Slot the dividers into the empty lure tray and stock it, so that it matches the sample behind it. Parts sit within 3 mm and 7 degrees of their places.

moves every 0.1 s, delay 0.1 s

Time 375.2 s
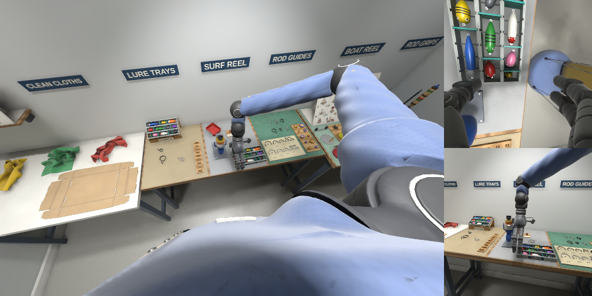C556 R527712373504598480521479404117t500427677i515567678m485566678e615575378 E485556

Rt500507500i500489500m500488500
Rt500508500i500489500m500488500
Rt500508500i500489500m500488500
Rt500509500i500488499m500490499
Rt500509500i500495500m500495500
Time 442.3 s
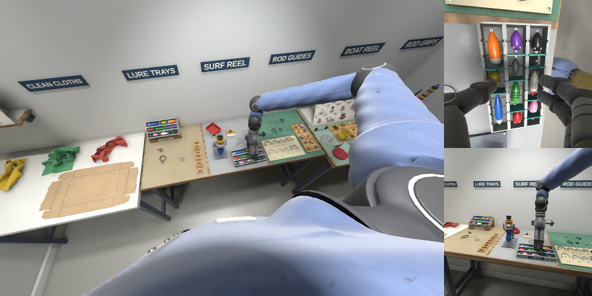C556 R552718391503598483516483403069t500453675i515545676m485546676e630574369 E485556

R499504499
R499501498
R500499496500499500500
R502499497500494500500
R503499499500489500500e495496504
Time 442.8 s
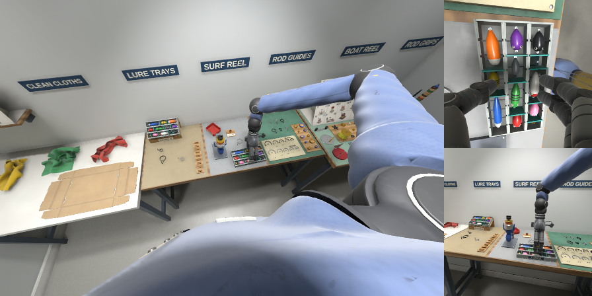C556 R552720391504599483519483403070t500453675i515545676m485546676e631575369 E485556

R503499499500487500500
R502499499500488499500t500501501
R500499499500496499500
R497499498500505500500
R496499497500509500500
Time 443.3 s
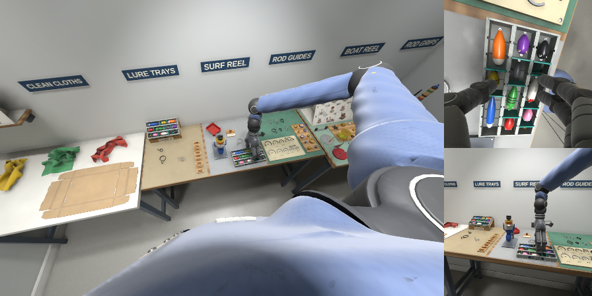C556 R553720391506599484530483406070t500453676i515545676m485546676e629574370 E485556

R496499497500509500500
R497499497
R498499498500502500500
R499496499
R498492499
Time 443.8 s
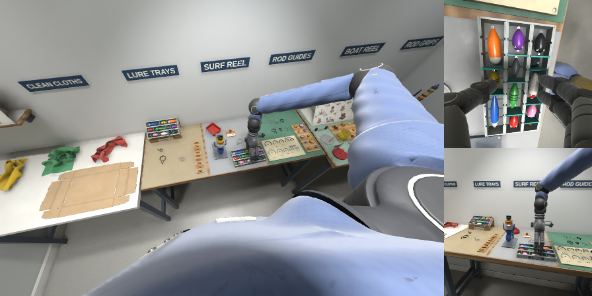C556 R552719390504599484522484404069t500453676i515545676m485546676e630574370 E485556

R494485496
R490481493
R492485494
R495491496
hold
